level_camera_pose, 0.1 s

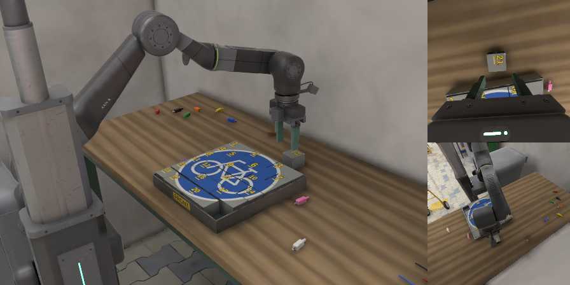R 171 617 1258, -1 100 -1, 49 0 -87, 60. Camera 1555, -3 43 90, 100 7 0
R543654564499600499549500413060

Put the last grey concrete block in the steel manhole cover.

R547655568500600500549500413060
